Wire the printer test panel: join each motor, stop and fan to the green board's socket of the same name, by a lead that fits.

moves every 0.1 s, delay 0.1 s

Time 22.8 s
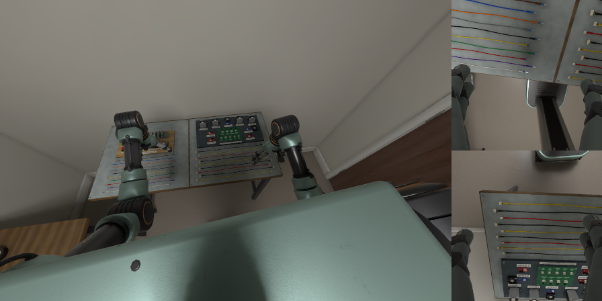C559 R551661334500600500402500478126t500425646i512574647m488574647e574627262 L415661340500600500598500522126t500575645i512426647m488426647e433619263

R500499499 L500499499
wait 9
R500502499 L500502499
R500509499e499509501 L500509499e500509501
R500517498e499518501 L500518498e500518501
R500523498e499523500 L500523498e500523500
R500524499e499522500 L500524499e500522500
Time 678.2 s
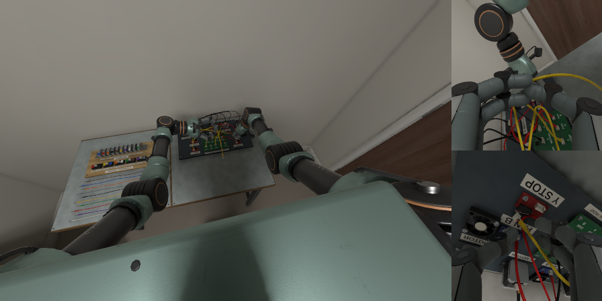C559 R518691388478596515433496426019t500481645i512518646m488518647e546606306 L490645366593531521497561421000t500506630i512497630m488497631e443611276

R498499499502500491500
R499498498502500494500
R500498497
hold
hold
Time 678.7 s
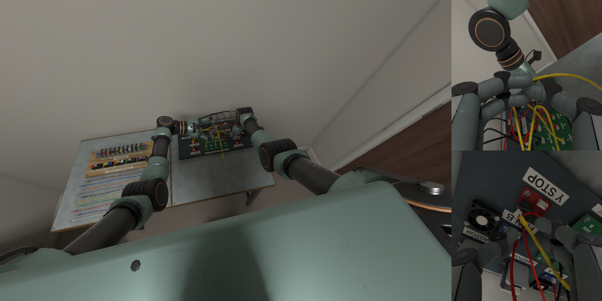C559 R516691389490598518433506426019t500481645i512518646m488518647e542605306 L490645366593531521497561421000t500506630i512497630m488497631e444611276

hold
hold
hold
R501497498
hold
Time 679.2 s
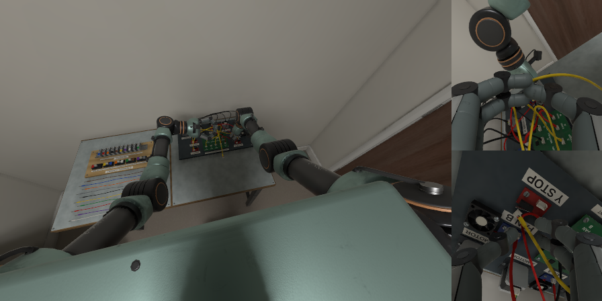C559 R516691389489598518433506426019t500481645i512518646m488518647e542605306 L490645366593531521497561421000t500506630i512497630m488497631e444611276

hold
R500498498
hold
hold
R499499498
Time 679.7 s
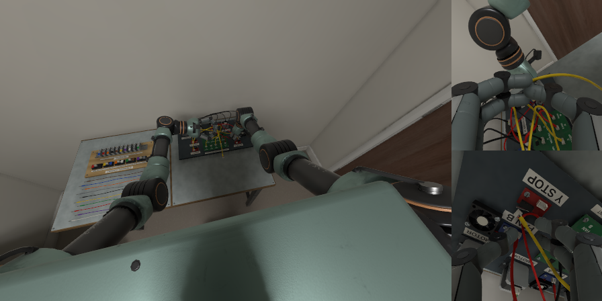C559 R517691389490598518433506426019t500481645i512518646m488518647e542605305 L490645366593531521497561421000t500506630i512497630m488497631e444611276

R499500497t500504500i500495500m500495500
hold
Rt500504500
Rt500504500i500495500m500495500
Rt500504500i500495500m500495500
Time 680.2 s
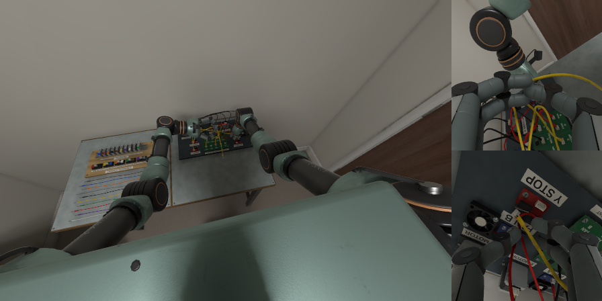C559 R516691388489598518433506426011t500485645i512513647m488513647e542605305 L490645366593531521497561421000t500506630i512497630m488497631e444611276

Rt500504500i500495500m500495500
Rt500504500i500495500m500495500
Rt500504500i500495500m500495500
Rt500504500i500495500m500495500
Rt500504501i500495500m500495500
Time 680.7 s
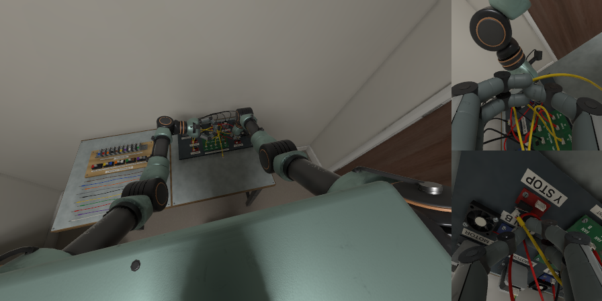C559 R516691388489598518433506426000t500491645i512506647m488506647e542605305 L490645366593531521497561421000t500506630i512497630m488497631e444611276

Rt500504501i500495500m500495500
Rt500505500i500499500m500496500
Ri500498499m500499499
Rt500506497i500494497m500496498
hold
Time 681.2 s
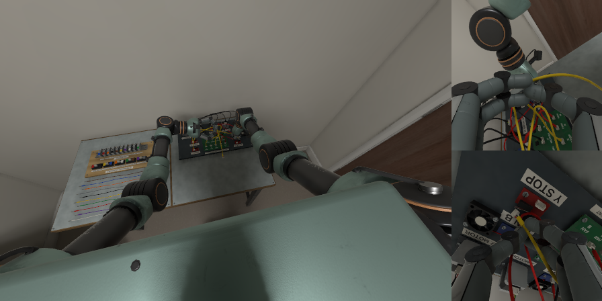C559 R516691388490598518433506426000t500494647i512506648m488503647e542605305 L490645366593531521497561421000t500506630i512497630m488497631e444611276

Ri500493498
hold
hold
Rt500504498i500496498m500498499
Rt500498499i500503499m500504500
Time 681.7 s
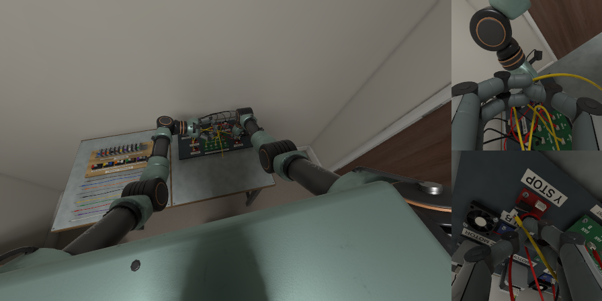C559 R516691388489598518433506426000t500494646i512503647m488502647e542605305 L490645366593531521497561421000t500506630i512497630m488497631e444611276

Rt500492499i500509499m500510500
Rt500490500i500511500m500512500
Rt500491500i500510500
hold
hold
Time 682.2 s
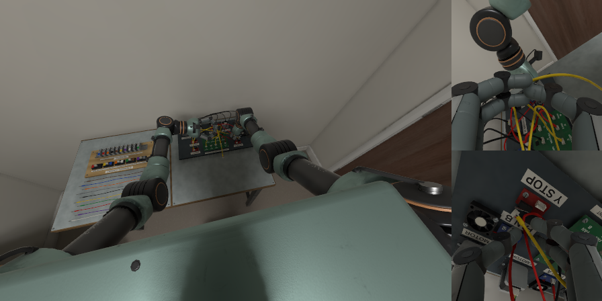C559 R516691388489598518433506426012t500484645i512514647m488513647e542605305 L490645366593531521497561421000t500506630i512497630m488497631e444611276

Ri500501500
hold
hold
Rt500501500
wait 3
R502498498
R503498498t500503500i500496500m500495500
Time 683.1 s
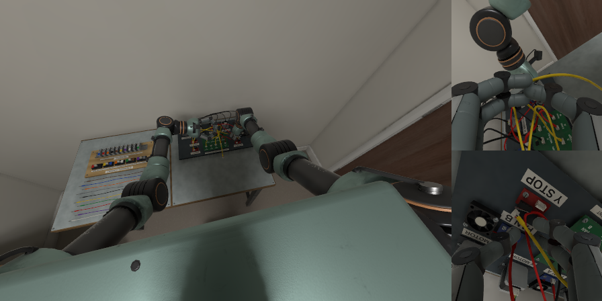C559 R516691388489598518433506426014t500484645i512515647m488515647e542605305 L490645366593531521497561421000t500506630i512497630m488497631e444611276

R503498498t500504500i500495500m500494500
Rt500504500i500495500
Rt500504500i500495500m500494500
Rt500504500i500495500m500494500
Rt500504500i500495500m500494500
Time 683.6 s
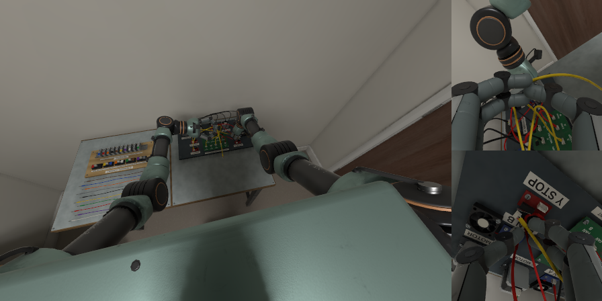C559 R517691388489598518433506426003t500489645i512510647m488508647e542606305 L490645366593531521497561421000t500506630i512497630m488497631e444611276

Rt500504500i500495500m500494499
Rt500504500i500495500m500494499
Rt500502500i500494499
Rt500503499i500496499m500497499
Rt500505498i500495498m500497499
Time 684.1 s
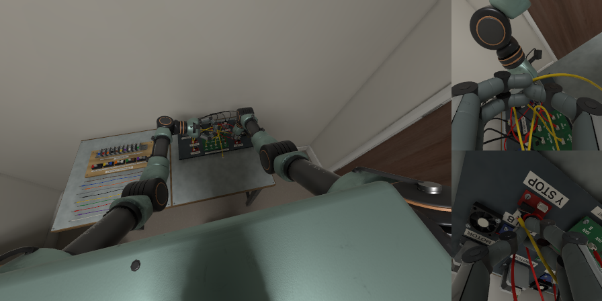C559 R517691388489598518433506426000t500491646i512506648m488502647e542606305 L490645366593531521497561421000t500506630i512497630m488497631e444611276

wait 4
Rm500497499
hold
Rt500505498
hold
hold
R501495499501506503500
R502491500501513506500t500506498i500495498
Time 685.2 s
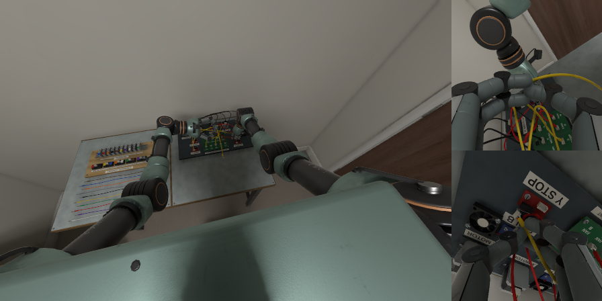C559 R517691388489598518433506426000t500492646i512505648m488501647e542606305 L490645366593531521497561421000t500506630i512497630m488497631e444611276

R503490499501516507500m500496498
R503489500502517507500
R502490499502517507500
R502490499502517507500i500494497
R501491497502516507500t500506497
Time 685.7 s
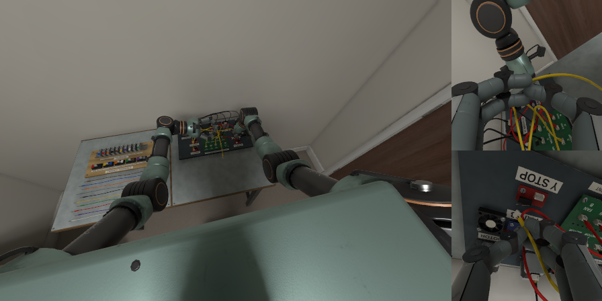C559 R518687389484596524415499447000t500492646i512505648m488501647e545612299 L490645366593531521497561421000t500506630i512497630m488497631e443611276

R501492496502516507500
R500494495502516507500
R500496495502517507500m500496498
R500498494502517507500
R500499494502516507500
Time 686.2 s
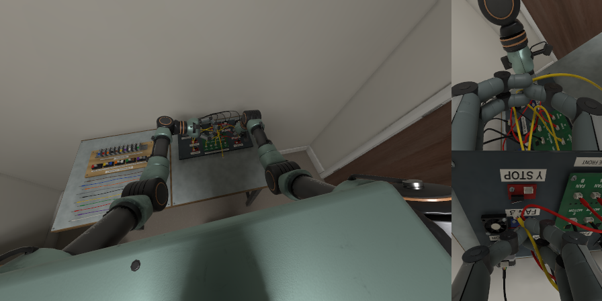C559 R518684388481593533404489474000t500493646i512505647m488501647e547617292 L490645366593531521497561421000t500506630i512497630m488497631e443611276

R500499494502516507500
R500499494502516507500
R500499494502516507500
R500499494502517507500
R500500494502517507500
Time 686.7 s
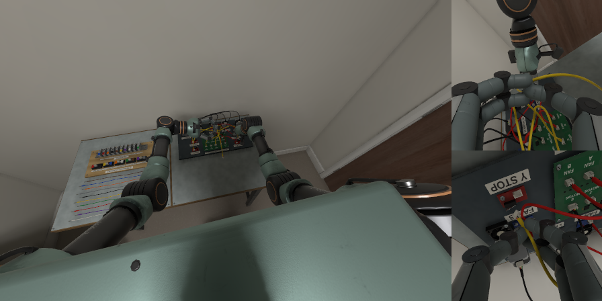C559 R519684386480589541403477502000t500493646i512505647m488500646e548622284 L490645366593531521497561421000t500506630i512497630m488497631e443610276

R500500493501516507500
R501500493502516507500
R500500493502517507500
R500501493502517506500
R500500494502515506500
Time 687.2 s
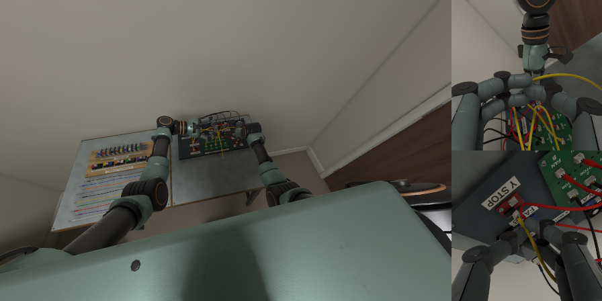C559 R519684383483585550411465530000t500493646i512505647m488500646e548625277 L490645366593531521497561421000t500506630i512497630m488497631e443610276

R500500495501510504500
hold
hold
hold
hold
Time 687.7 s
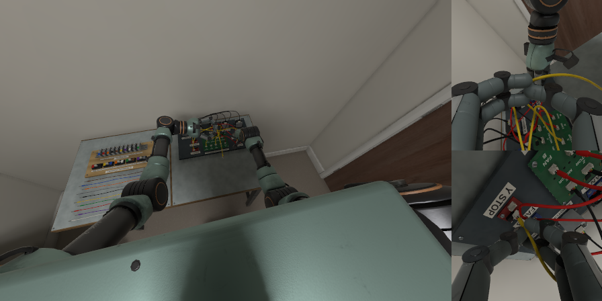C559 R519685382486583553419459542000t500493646i512505647m488500646e547625273 L490645366593531521497561421000t500506630i512497630m488497631e443610276

hold
R500499499
hold
R500500500
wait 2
R500500499501504501500
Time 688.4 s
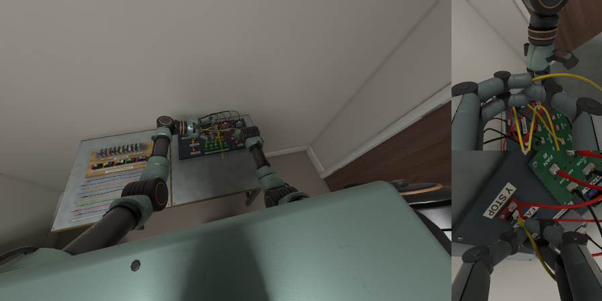C559 R519685382486584553419459542000t500493646i512505647m488500646e547625274 L490645366593531521497561421000t500506630i512497630m488497631e443610276

R500502498501508501500
R499503497501510501500
R499503498501509501500
R499503498
R500504499500502500500
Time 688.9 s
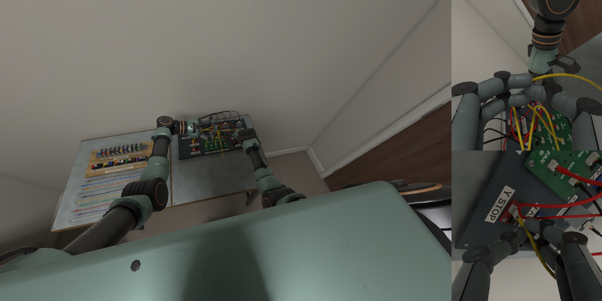C559 R519687382491583556426457551000t500493646i512505647m488500646e544625273 L490645366593531521497561421000t500506630i512497630m488497631e444610276

R501504499
R501503499
hold
hold
hold
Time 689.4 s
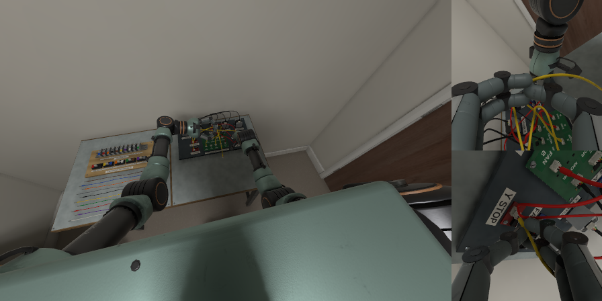C559 R519688382492582556426457552000t500493645i512505647m488501646e544625273 L490645366593531521497561421000t500506630i512497630m488497631e444610276

R500498499
R500495499
hold
R501498499
R501500498
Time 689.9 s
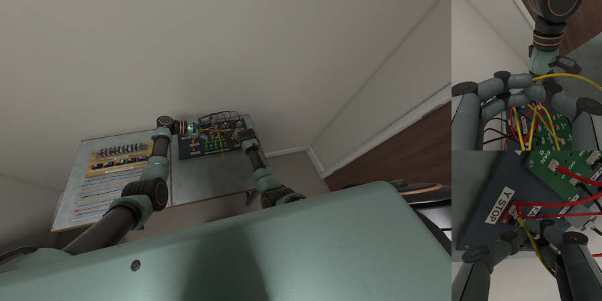C559 R519687382492583556426458552000t500493645i512505647m488501646e544625273 L490645366593531521497561421000t500506630i512497630m488497631e443610276

R501501498
R500502499
R500503499
Lm500512491
hold
